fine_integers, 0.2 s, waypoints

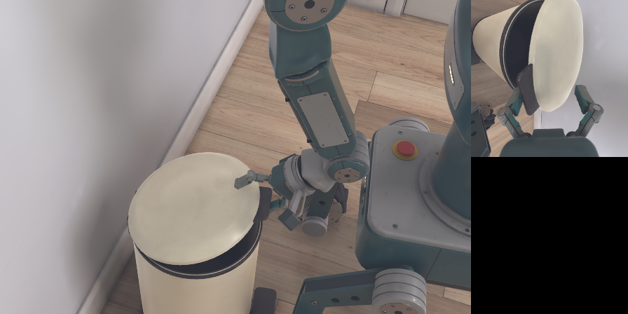R 389 92 441, 71 5 -70, 70 3 71, 69. Camera 320 786 1390, 9 -63 -77, -98 -20 4
38943,9165,44067,17236,18129,7767,6911

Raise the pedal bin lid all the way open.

40817,9211,49116,17318,18606,8052,5115
